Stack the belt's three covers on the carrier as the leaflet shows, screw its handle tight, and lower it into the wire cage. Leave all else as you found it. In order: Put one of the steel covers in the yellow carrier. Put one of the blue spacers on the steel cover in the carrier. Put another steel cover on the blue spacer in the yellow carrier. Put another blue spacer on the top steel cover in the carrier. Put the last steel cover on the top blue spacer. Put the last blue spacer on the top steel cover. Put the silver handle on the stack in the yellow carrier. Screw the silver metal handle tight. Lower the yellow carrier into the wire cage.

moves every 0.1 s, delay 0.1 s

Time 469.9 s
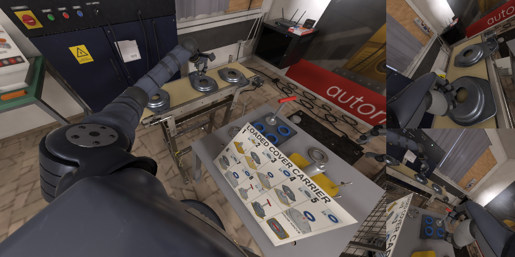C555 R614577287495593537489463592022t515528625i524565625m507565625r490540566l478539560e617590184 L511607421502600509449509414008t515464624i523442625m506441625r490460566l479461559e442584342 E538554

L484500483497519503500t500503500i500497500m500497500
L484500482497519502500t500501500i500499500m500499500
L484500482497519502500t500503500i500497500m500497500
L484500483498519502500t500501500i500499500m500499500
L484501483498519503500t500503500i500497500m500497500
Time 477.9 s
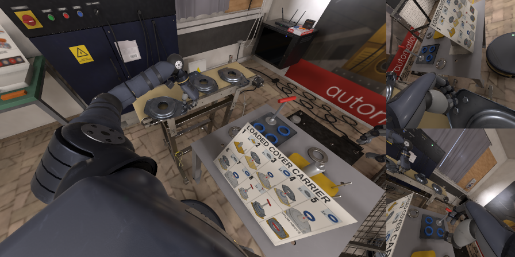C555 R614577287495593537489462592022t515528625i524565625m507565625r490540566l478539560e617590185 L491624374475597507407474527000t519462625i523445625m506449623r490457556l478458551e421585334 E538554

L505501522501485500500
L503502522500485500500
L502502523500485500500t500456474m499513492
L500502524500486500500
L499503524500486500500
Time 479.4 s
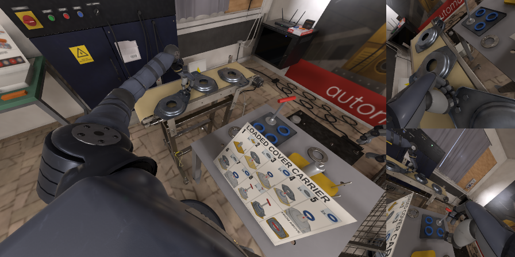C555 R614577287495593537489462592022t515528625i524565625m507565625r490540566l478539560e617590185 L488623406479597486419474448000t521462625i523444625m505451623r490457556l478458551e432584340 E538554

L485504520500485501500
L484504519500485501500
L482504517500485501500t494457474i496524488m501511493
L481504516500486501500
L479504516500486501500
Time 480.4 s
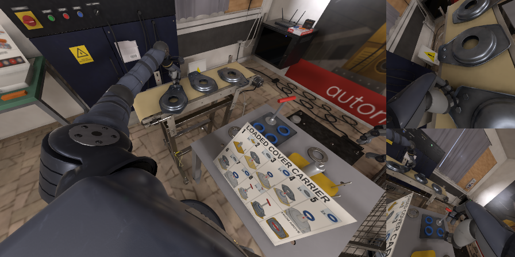C555 R614577287495593537489462592022t515528625i524565625m507565625r490540566l478539560e617590185 L470623422489597477455475414000t521462625i522444625m508451623r490457556l478458551e431581341 E538554

L480504507t496477491i499513495m498505497
Lt499500500i500501500m499500500
Lt499502500i500499500m500499500
L495504501t497503500i499498500m501497500
Lt496504500i499497499m501495500
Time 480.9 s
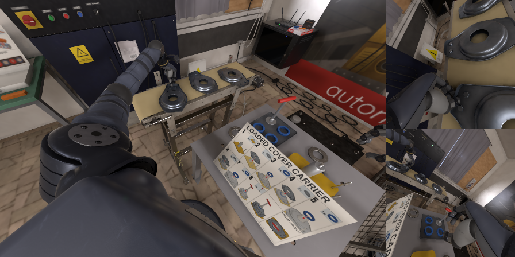C555 R614577287495593537489462592022t515528625i524565625m507565625r490540566l478539560e617590185 L465623424489597477456475414003t525464625i522442626m508450624r490457556l478458551e431580341 E538554

Lt494506500i500493500m501490501r500501502l500501501
Lt491506500i501496500m500490502r500503503l501502505
Lt491504499r500501505l500501503
Lt492502499i502497501r500501503l501501505
Li502496501m498498500r500501506l500500503
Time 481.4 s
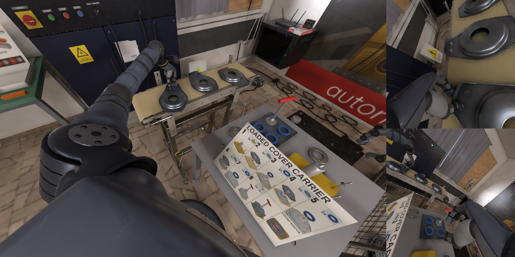C555 R614577287495593537489463592022t515528625i524565625m507565625r490540566l478539560e617590185 L465624424488597477456474414017t516471625i522440625m508439625r490459559l478459554e431580341 E538554

L500498500t496498499r500501505
L500490500i502495501r500500504l500500502
L499482497t498503499i501490501m500494500
L496478489502499500500t500504499i500495500
L492479476504497499500t503508501i499494500m500491501l501501501
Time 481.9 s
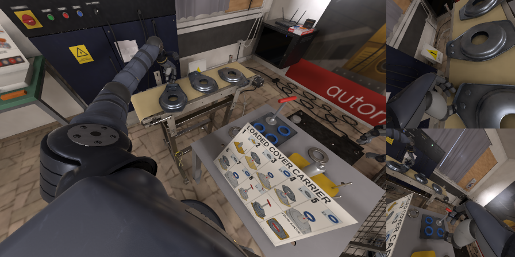C555 R614577287495593537489463592022t515528625i524565625m507565625r490540566l478539560e617590184 L464618422488597478456475414026t511473623i525431626m506434625r490460566l478460558e429578341 E538554

L488481464505495497500t504513501i499488500m500486501e446490474
L487484458506494497500t503507501i499493500m500492500
L488487458506494497500t501511500i500489499m500489499e443456470
L491490460505495497500t500516500i500484500m500484500e450430471
L493492463505496497500t500515500m500485500e467411476
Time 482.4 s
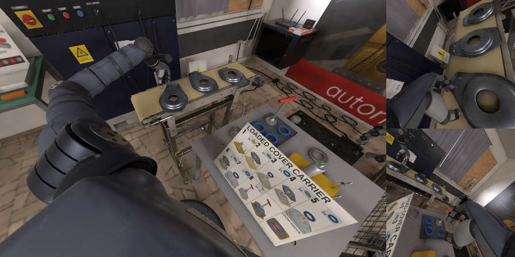C555 R614577287495593537489463592022t515528625i524565625m507565625r490540566l478539560e617590184 L459611406493599487463485408050t515486625i524420625m506420625r490460566l479461559e403568328 E538554

L494496465504496497500i500492500e484412478
L491498466504496497500
L490499466504495498500
L490499467504495498500
L492500472503497498500
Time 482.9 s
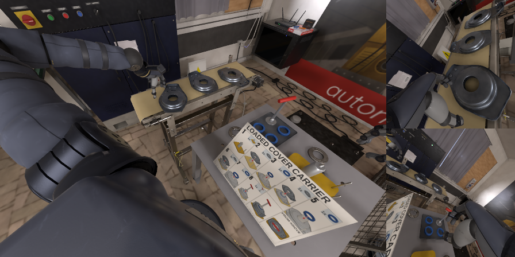C555 R614577287495593537489463592022t515528625i524565625m507565625r490540566l478539560e617590184 L455608387497600496470496405080t515501624i524406626m506406625r490460566l479461559e393528315 E538554

L494500480502498498500
L497501490
hold
L500500501500500500500
hold
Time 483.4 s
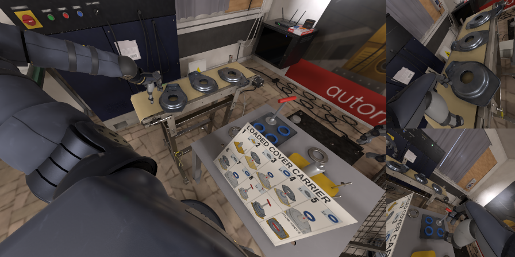C555 R614577287495593537489463592022t515528625i524565625m507565625r490540566l478539560e617590184 L452608378500600500474500404080t515501624i524406626m506406625r490460566l479461559e392520309 E538554

hold
L506500499500497501500
L513501500500494501500
L519502500500491500500
L523502500500488500500
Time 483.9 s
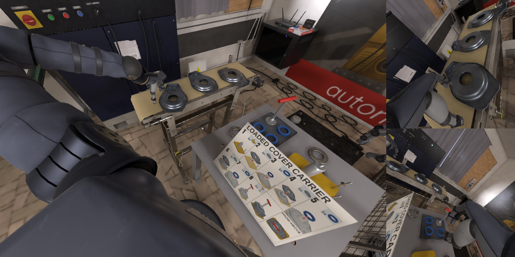C555 R614577287495593537489463592022t515528625i524565625m507565625r490540566l478539560e617590184 L456608378499600500480500402080t515501624i524406626m506406625r490460566l479461559e392523311 E538554

L526502499500487500500
L526503499500487500500
L524504499501487500500
L521505499501489501500
L514509499500493501500
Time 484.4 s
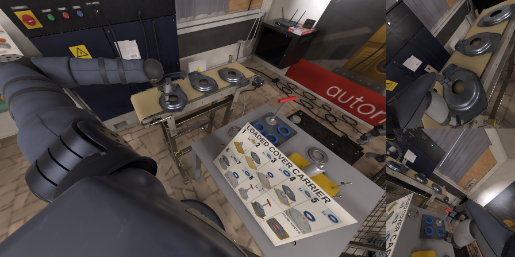C555 R614577287495593537489463592022t515528625i524565625m507565625r490540566l478539560e617590184 L469610378500600500503500400080t515501624i524406626m506406625r490460566l479461559e394547322 E538554

L508513500500496500500
L503517500500498500500
L501520499
L500521500
L499520499
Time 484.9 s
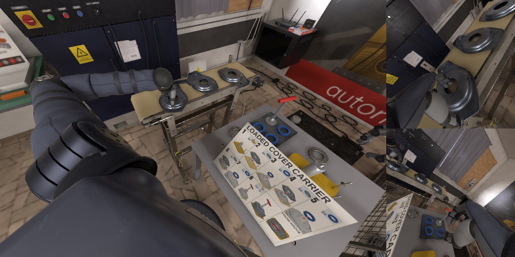C555 R614577287495593537489463592022t515528625i524565625m507565625r490540566l478539560e617590184 L472618378499600500509500400080t515501624i524406626m506406625r490460566l479461559e398562325 E538554

L500514495
L501507490501500500500
L501503491503500500500
L500502495504500500500
L500502498505500501500
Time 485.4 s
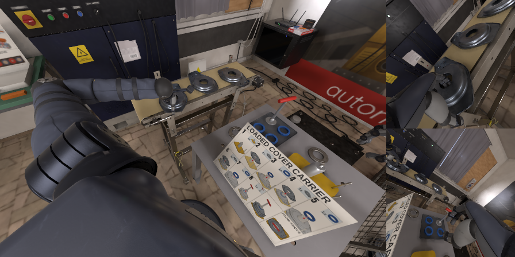C555 R614577287495593537489463592022t515528625i524565625m507565625r490540566l478539560e617590184 L473624375499600503509503400080t515501624i524406626m506406625r490460566l479461559e398563325 E538554

L500503499505500501500
L500503499505500500500
L500502500505500500500
L500502500505500501500
L500502499505500501500
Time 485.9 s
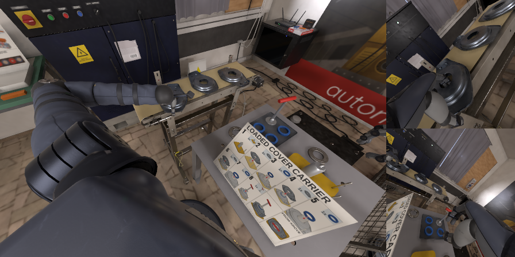C555 R614577287495593537489463592022t515528625i524565625m507565625r490540566l478539560e617590184 L472625375498599512509512401080t515501624i524406626m506406625r490460566l479461559e398564324 E538554

hold
hold
hold
Lt500492500i500507500m500508500
Lt500489500i500511500m500512500
Lt500489500i500511500m500512500
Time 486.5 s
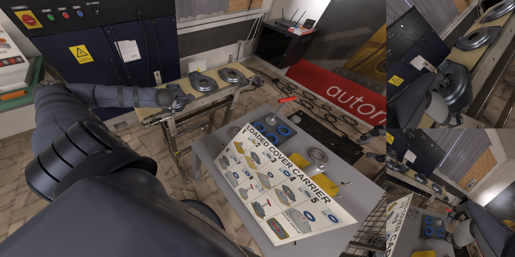C555 R614577287495593537489463592022t515528625i524565625m507565625r490540566l478539560e617590184 L472625375498599516509516402076t515499625i524408626m506408625r490460566l479461559e398565324 E538554

Lt500498500i500501500m500501500
Lt501481499i499508500m499508499r500500498l500500499
Lt502463494i499516499m499517496r500500497l500500497
Lt503455490i498523498m499523495r500500497
Lr500500497l501499497
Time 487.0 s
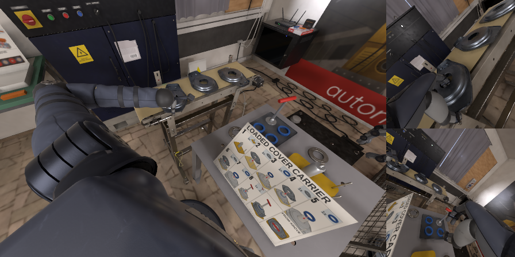C555 R614577287495593537489463592022t515528625i524565625m507565625r490540566l478539560e617590184 L472626375498599516509516402065t515492624i523412625m507412625r490460564l479461557e398565324 E538554

L500495499t504454488i499526497m499525494r500500497
L500488499r500500497l501499498
L500478500r500500497l500500498
L500470500
L501465499t503458488m499525494r500499497l500500498
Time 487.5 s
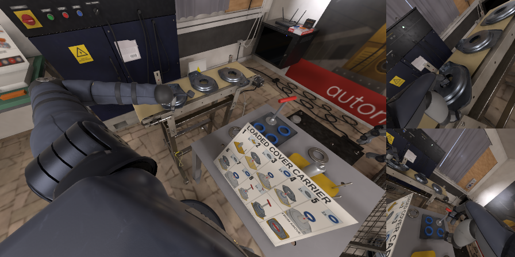C555 R614577287495593537489463592022t515528625i524565625m507565625r490540566l478539560e617590184 L472621374498599516509516402061t515489624i523413625m507413625r490460560l479460554e398563324 E538554

L501465498t501468492i500521498m499523495
L500463501t501473495i500519499m498522495l500499498
L500464500t502476496m498521495r499499499
L500469499t502477497m498519496l500499499
L500476499t502477497i500518499m498518496r500498499
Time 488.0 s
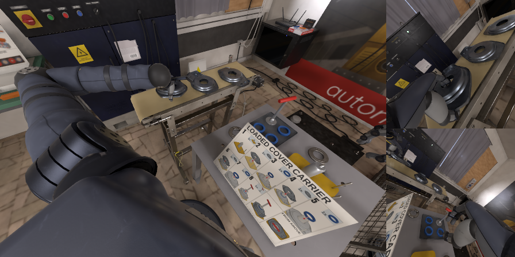C555 R614577287495593537489463592022t515528625i524565625m507565625r490540566l478539560e617590184 L473604374498599514509514401055t514484623i523414625m507415625r490459557l478459551e397555324 E538554

L500485499i500516499m498517496
Lt503473496i500517499m498517496
Lt504472495
hold
L501497499503500500500t504470494i499518498m499519495r499500500
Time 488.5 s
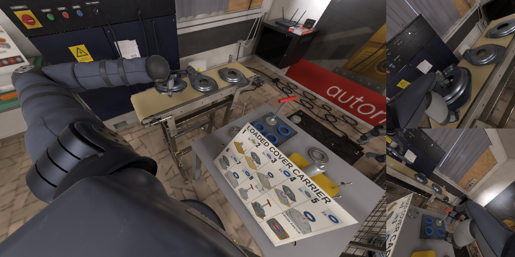C555 R614577287495593537489463592022t515528625i524565625m507565625r490540566l478539560e617590184 L473598374498599514509514401055t515485623i523415626m507416625r490457556l478458551e396554324 E538554

Lt503470494i499519498
L500497499
Lm498519495 B502500501
B508500503
B512500504
